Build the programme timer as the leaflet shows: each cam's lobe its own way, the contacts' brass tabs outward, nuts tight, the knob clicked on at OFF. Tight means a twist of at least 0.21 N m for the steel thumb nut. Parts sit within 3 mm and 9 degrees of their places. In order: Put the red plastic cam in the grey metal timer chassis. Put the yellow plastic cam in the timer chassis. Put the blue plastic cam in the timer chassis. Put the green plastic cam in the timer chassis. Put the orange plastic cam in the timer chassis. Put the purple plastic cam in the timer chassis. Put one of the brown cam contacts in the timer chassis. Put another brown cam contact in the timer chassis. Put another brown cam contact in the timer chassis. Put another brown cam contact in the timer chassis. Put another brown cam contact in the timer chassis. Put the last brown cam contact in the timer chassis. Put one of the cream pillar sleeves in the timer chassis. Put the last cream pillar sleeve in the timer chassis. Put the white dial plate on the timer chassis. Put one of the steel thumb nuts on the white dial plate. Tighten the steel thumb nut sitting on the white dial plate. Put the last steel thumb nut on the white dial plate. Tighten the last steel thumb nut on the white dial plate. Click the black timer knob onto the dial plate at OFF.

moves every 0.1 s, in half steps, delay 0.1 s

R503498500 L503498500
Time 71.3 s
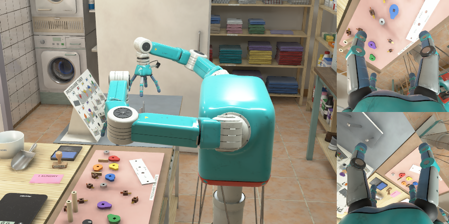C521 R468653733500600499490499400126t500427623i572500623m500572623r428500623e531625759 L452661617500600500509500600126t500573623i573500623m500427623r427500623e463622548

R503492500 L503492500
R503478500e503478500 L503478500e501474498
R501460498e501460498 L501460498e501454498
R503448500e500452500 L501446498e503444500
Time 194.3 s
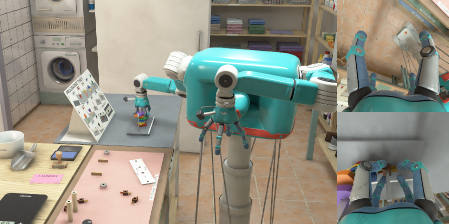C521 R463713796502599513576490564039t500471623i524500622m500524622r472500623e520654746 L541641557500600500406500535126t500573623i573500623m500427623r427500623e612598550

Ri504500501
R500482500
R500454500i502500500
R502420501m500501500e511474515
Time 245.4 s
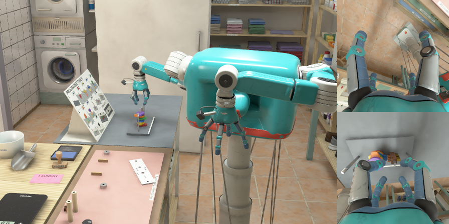C521 R461686788502599511580492560044t500471623i529500623m500529623r471500623e522647750 L542641558500600500406500535126t500573623i573500623m500427623r427500623e612598550

R460496374497508500500t500502499i496500499m500497499r504500499e484540479
R460502374497508500500t500500501i502500501m500501501r500500501
R460504374496508502500t500502499i497500499m500497499r504500499e475522489
R460502374496508502500t500500501i502500501m500501501r499500501e473502503
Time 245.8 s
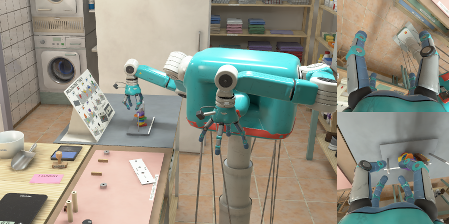C521 R452686761502600509583493556041t500472623i526500623m500527623r473500623e520655746 L541641557500600500406500535126t500573623i573500623m500427623r427500623e612598550

R460502374496508502500e464494511
R462504375496508502500e451494511
R463502374496508502500e437484515
R462502375496508502500r499500500e423480513
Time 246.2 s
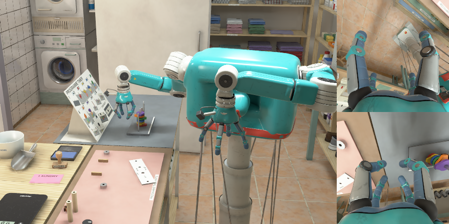C521 R444687733502600508586495551041t500473623i527500623m500527623r473500623e512654747 L541641557500600500406500535126t500573623i573500623m500427623r427500623e612598550

R462502375496510502500e408484503
R462502375496510502500e396478498
R462502375496510502500e386472489
R463504374496510499500e380476474
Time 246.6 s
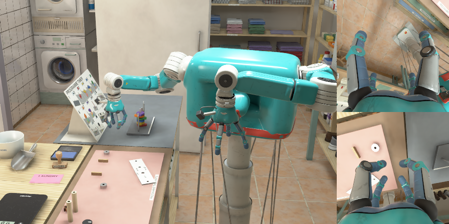C521 R435688706501600506589496546041t500473623i527500623m500527623r472500623e492650748 L541641557500600500406500535126t500573623i573500623m500427623r427500623e612598550

R463504377496510499500e379476460
R461502377496510502500e381470448
R462502375496510502500e381464435
R462502375496510502500e393474422
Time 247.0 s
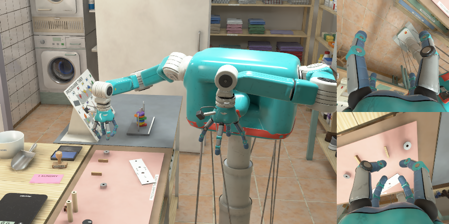C521 R426690678501600504592498539041t500473623i527500623m500527623r472500623e465644740 L541641557500600500406500535126t500573623i573500623m500427623r427500623e612598550

R462502378497510500500
R461500377497508500500
R461500377496508502500
R460500374496508502500
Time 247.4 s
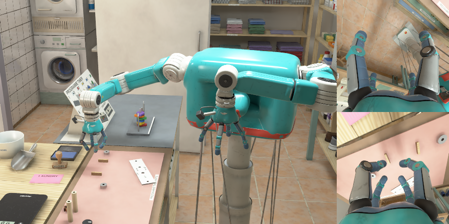C521 R418691650501600503594498533041t500473623i527500623m500527623r472500623e444642720 L541641557500600500406500535126t500573623i573500623m500427623r427500623e612598550

R460500374496506502500e459524378
R460500374497506503500e472526373
R462502375497506503500
R462500381496506502500
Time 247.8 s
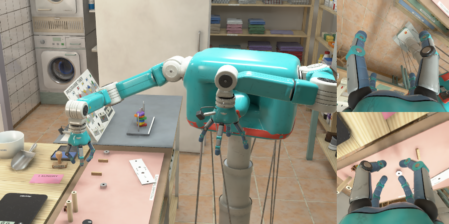C521 R409692623500600502596499528041t500473623i527500623m500527623r472500623e435646693 L541641557500600500406500535126t500573623i573500623m500427623r427500623e612598550

R470502403496504502500
R479506429
R490504462
hold
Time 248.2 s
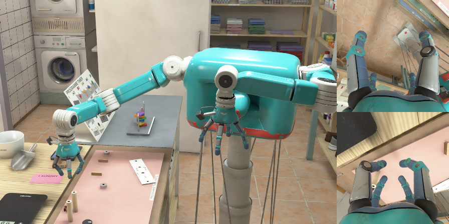C521 R404694604500600501597500525041t500473623i527500623m500527623r472500623e434646670 L541641557500600500406500535126t500573623i573500623m500427623r427500623e612598550

hold
R500496503
hold
B508500503
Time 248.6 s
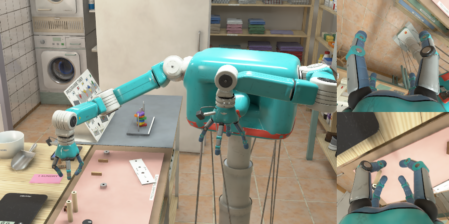C521 R403694603500600500597500525041t500473623i527500623m500527623r472500623e434647669 L541641557500600500406500535126t500573623i573500623m500427623r427500623e612598550

B520500508
B527500510
B524500507
R499498502500502500500 B512500502
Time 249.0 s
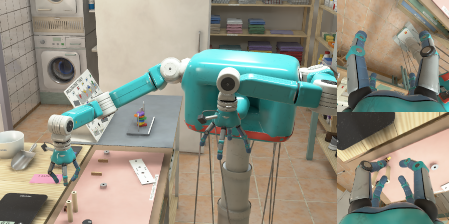C521 R402694589500600500596500528041t500473623i527500623m500527623r472500623e431647658 L542641547500600500405500532126t500573623i573500623m500427623r427500623e613598544

hold
R506490518
hold
hold
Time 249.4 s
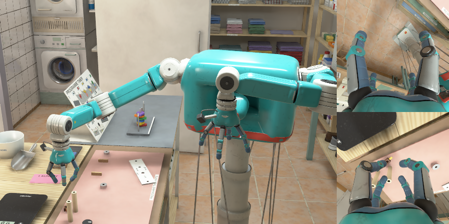C521 R402693591499600499596501527041t500473623i527500623m500527623r472500623e430646656 L541640549499600499405500533126t500573623i573500623m500427623r427500623e612598541

hold
hold
hold
hold
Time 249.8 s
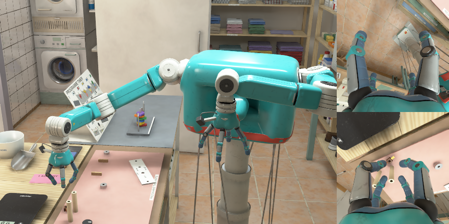C521 R402694589500600500596500527041t500473623i527500623m500527623r472500623e430647655 L541641547500600500405500532126t500573623i573500623m500427623r427500623e612598541

hold
B500500500
hold
hold
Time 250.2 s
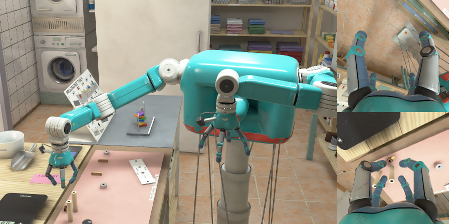C521 R401694588500600500596500527041t500473623i527500623m500527623r472500623e430647655 L541641546500600500405500532126t500573623i573500623m500427623r427500623e612598541

hold
hold
R500526497517498504500
R500554497532494509500
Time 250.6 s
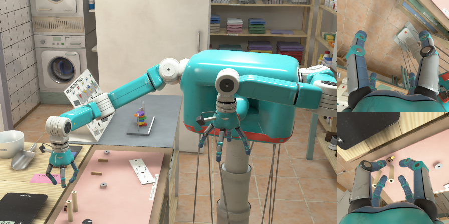C521 R401695589499600501596500527041t500473623i527500623m500527623r472500623e430647655 L541641547500600500405500532126t500573623i573500623m500427623r427500623e612598541

R502570494533494510500
R501572496525496508500
R501556498513498506500 L500496503
R500536503
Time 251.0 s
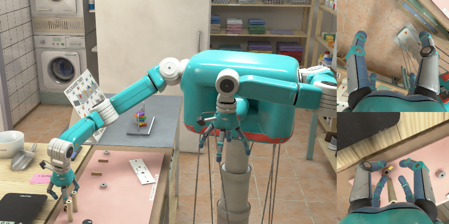C521 R402711588493597523595499531041t500473623i527500623m500527623r472500623e434649642 L541641546500600500405500532126t500573623i573500623m500427623r427500623e612598541

R500516503
R502504504
R504498517500506500500
R505498531498514499500
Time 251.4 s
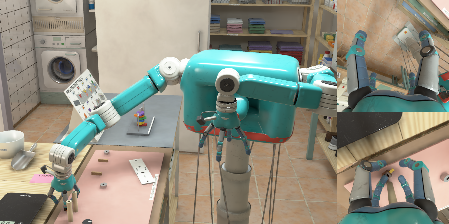C521 R402714588492597524595501530041t500473623i527500623m500527623r474500623e436650641 L541641547500600500405500532126t500573623i573500623m500427623r427500623e612598541

R507498538500518497500r498500501
R507498538501518498500r497500501
R508498536500518500500
R508500533500516500500r497500501
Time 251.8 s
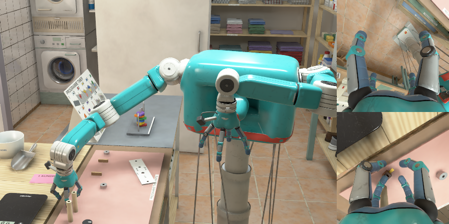C521 R403714595495597524598500518041t500473623i527500623m500527623r473500623e434651647 L541641547500600500405500532126t500573623i573500623m500427623r427500623e612598541

R505500525r497500501
R502496513501504498500t500499500i501500500m500501500r496500501
R502486504
R500474503500498500500e497498503
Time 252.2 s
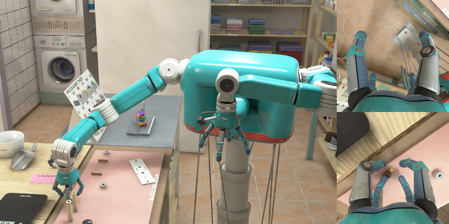C521 R404713599497597524599500512042t500472623i528500623m500528623r472500623e434652652 L541641547500600500405500532126t500573623i573500623m500427623r427500623e612598541

R500466503500488497500r499500500
R502468501500474494500r501500500
R501472498499456492500r502500500
R503480500498444487500
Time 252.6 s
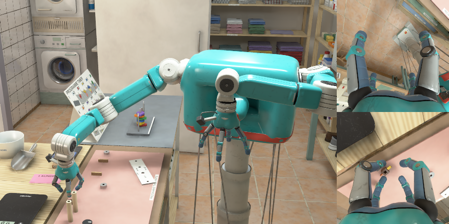C521 R404708599497597524596497526043t500472623i528500623m500528623r470500623e433650653 L541641547500600500405500532126t500573623i573500623m500427623r427500623e612598541

R503484500496440486500
R502484501493438486500
R500482500492438488500
R501482498491444489500
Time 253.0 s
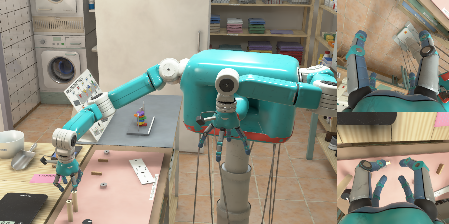C521 R404705599497598518574490566043t500472623i528500623m500528623r472500623e430647657 L541641547500600500405500532126t500573623i573500623m500427623r427500623e612598541

R500488500494466492500
R500496500498488496500
hold
R502498501500500500500
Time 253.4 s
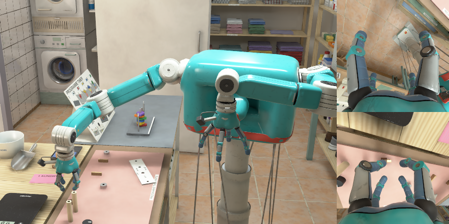C521 R404703598498599514558490581043t500472623i528500623m500528623r472500623e429644659 L541641547500600500405500532126t500573623i573500623m500427623r427500623e612598541

hold
R500498503
hold
hold
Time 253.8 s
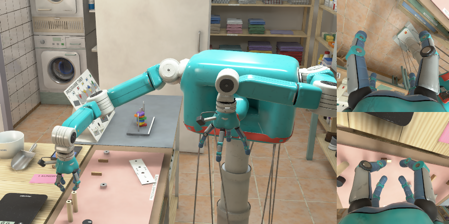C521 R404703598498599514558490581043t500472623i528500623m500528623r472500623e429645659 L541641547500600500405500532126t500573623i573500623m500427623r427500623e612598541

hold
R502496501e508516499
Re517534496
R500496500e521540494
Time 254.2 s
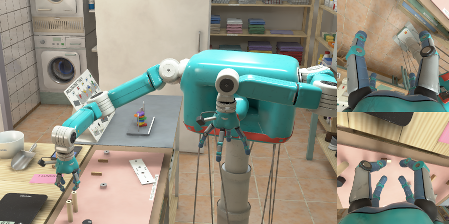C521 R404704598498599514558490581043t500472623i528500623m500528623r472500623e430646659 L541641547500600500405500532126t500573623i573500623m500427623r427500623e612598541

R500494500499500502500e523540491
R500496500e526540488
R500496500e526536485
Re518524489
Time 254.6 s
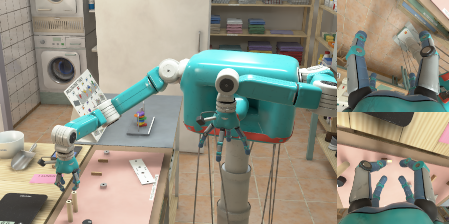C521 R404704598498599513558490581043t500472623i528500623m500528623r472500623e435655657 L541641547500600500405500532126t500573623i573500623m500427623r427500623e612598541

hold
R500496503
hold
hold
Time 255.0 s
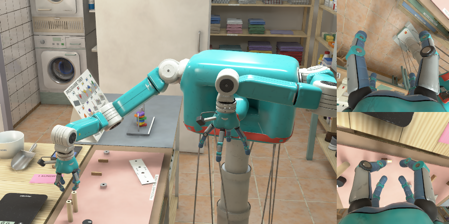C521 R404704598498599514558490581043t500472623i528500623m500528623r472500623e437658656 L541641547500600500405500532126t500573623i573500623m500427623r427500623e612598541

R503518497500506500500e500500497
R507538492500510500500e500498494
R505548494500510500500e498498496
R503546500500506500500e498500499
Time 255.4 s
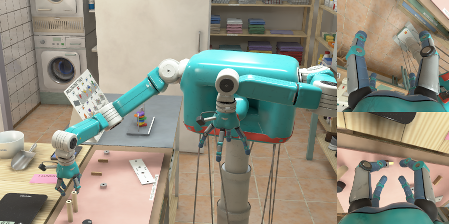C521 R405708597498599514561490579043t500472623i528500623m500528623r472500623e437658655 L541641547500600500405500532126t500573623i573500623m500427623r427500623e612598541

R500536506e502504501
R500522506
R500510503
R502502501t500505500i495500500m500496500r505500500
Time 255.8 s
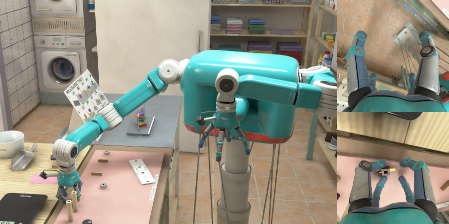C521 R405717598499599514563490577043t500472623i528500623m500528623r472500623e437658655 L541641547500600500405500532126t500573623i573500623m500427623r427500623e612598541

R500498500t500511500i489500500m500489500r506500500
Rt500506500i495500500m500495500r506500500
Rt500506500i494500500m500494500r506500500
Rt500501499i498500499
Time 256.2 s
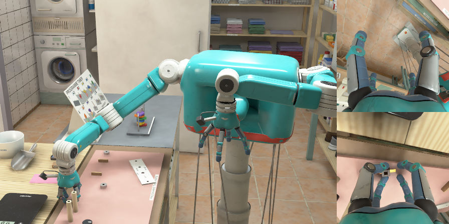C521 R405718598499599514563490577029t500480623i521500623m500522623r477500624e437658655 L541641547500600500405500532126t500573623i573500623m500427623r427500623e612598541

Rt500505498i493500497m500493497r506500497
Rt500505498i493500497m500493497r507500497
R502494501t500505498i494500498
R502492501
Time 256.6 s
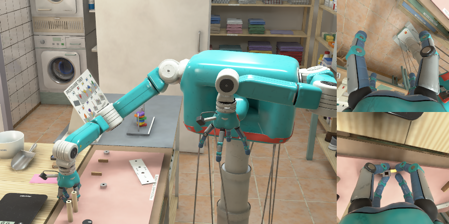C521 R405718598499599514563490577022t500481623i516500621m500516622r480500623e437658655 L541641547500600500405500532126t500573623i573500623m500427623r427500623e612598541

R500486503
R500476503
R502460507500502500500
R506444518
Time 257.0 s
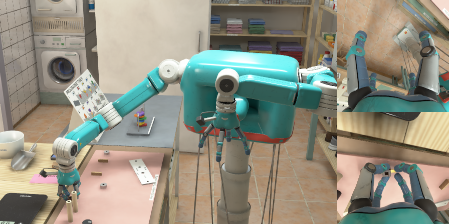C521 R405714598499599514563490577018t500482623i513500621m500514621r479500623e437657655 L541641547500600500405500532126t500573623i573500623m500427623r427500623e612598541

R515432547500502500500e476468561
R523428580500502500500e466444598
R531440605e470426622
R538458619500504497500e486430627
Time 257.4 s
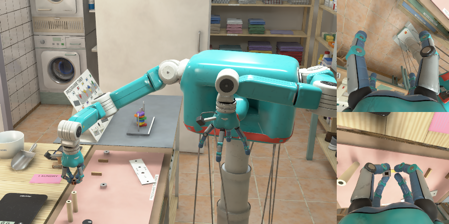C521 R408700610498599514564491576018t500482623i513500621m500514621r479500623e432650668 L541641547500600500405500532126t500573623i573500623m500427623r427500623e612598541

R539472623e507442627
R538480625501504498500e524452623
R538484625501504498500e538460619
R540488626500504497500e552466618
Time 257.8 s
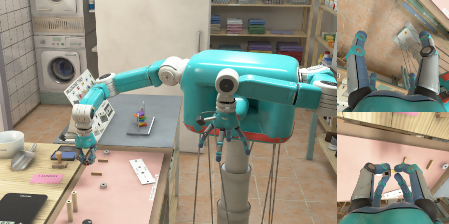C521 R416695636498599514566491574018t500482623i513500621m500514621r479500623e432637696 L541641547500600500405500532126t500573623i573500623m500427623r427500623e612598541

R538490625501504498500e564474613
R538488625501504498500e581488606
R537488623500504500500e594492602
R535488625502506501500e604490594
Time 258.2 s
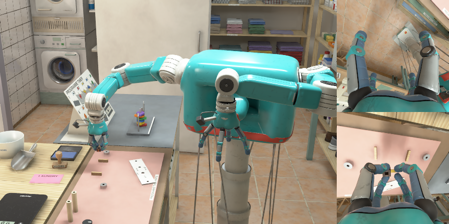C521 R424693663500599513568491573018t500482623i513500621m500514621r479500623e446632721 L541641547500600500405500532126t500573623i573500623m500427623r427500623e612598541

R535488625e621514580
R537488623501504498500e635534563
R535488622501506498500e640538546
R535488622502504501500e636530529
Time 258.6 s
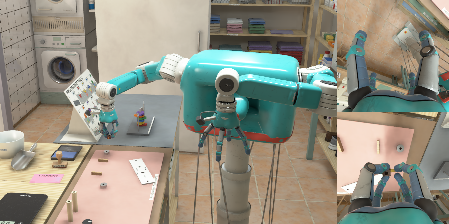C521 R432691690500599513571490570018t500482623i513500621m500514621r479500623e473634739 L541641547500600500405500532126t500573623i573500623m500427623r427500623e611598541

R537490623502504501500e630524517
R535490625503504500500e617520505
R534488624503504500500e604528489
R534490624500504500500e588524483
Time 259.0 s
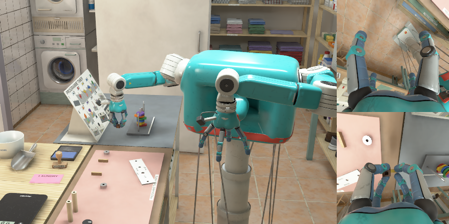C521 R440689718500599514573490567018t500482623i513500621m500514621r479500623e501640743 L541641547500600500405500532126t500573623i573500623m500427623r427500623e612598541

R537492623501504498500e573504489
R537488623503504500500e557496491
R534488624e543502490
R535490625500502500500e531502492
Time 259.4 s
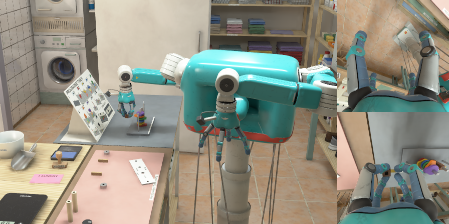C521 R448687745501599514575490565018t500482623i513500621m500514621r479500623e518642741 L541641547500600500405500532126t500573623i573500623m500427623r427500623e612598541

R535488625501504498500e520500496
R535488625e508496499
R534490624503502500500e497494503
R535492622503502500500e486494507
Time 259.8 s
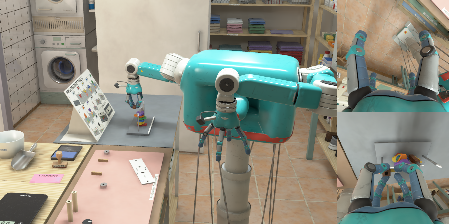C521 R455685768501599513577490563018t500482623i513500621m500514621r479500623e522642740 L541641547500600500405500532126t500573623i573500623m500427623r427500623e612598541

R530500610e473508503
R525510590e464520499
R516520558e471520497
R508526531
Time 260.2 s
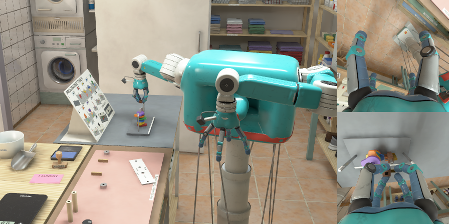C521 R462687794501599513577491563018t500482623i513500621m500514621r479500623e517644740 L541641547500600500405500532126t500573623i573500623m500427623r427500623e612598541

R501518511
R499506502
R498500499
hold
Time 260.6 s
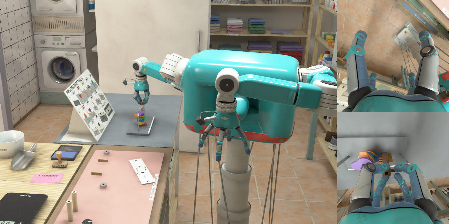C521 R463690796501599514577490563018t500482623i513500621m500514621r479500623e515645740 L541641547500600500405500532126t500573623i573500623m500427623r427500623e612598541

R500498500500502500500
hold
hold
hold
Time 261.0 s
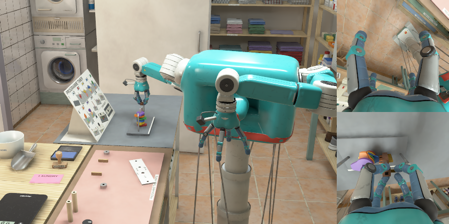C521 R463690796502599514578490562018t500482623i513500621m500514621r479500623e515645740 L541641547500600500405500532126t500573623i573500623m500427623r427500623e612598541

hold
R498498499
hold
hold
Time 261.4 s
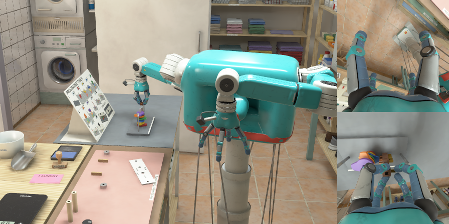C521 R463691796502599514578490562018t500482623i513500621m500514621r479500623e515645740 L541641547500600500405500532126t500573623i573500623m500427623r427500623e612598541

hold
R500508500496496499500
R502516501493494499500
R500516503493496499500t500503499r506501497
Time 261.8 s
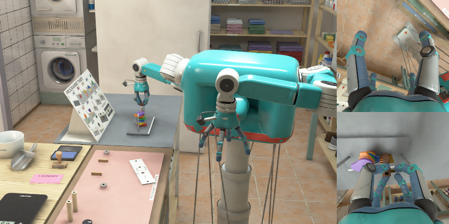C521 R463692796502599512577491564018t500482623i513500621m500514621r479500623e515645740 L541641547500600500405500532126t500573623i573500623m500427623r427500623e612598541

R499510502
R500508500500500500500
R500508500
R500514500
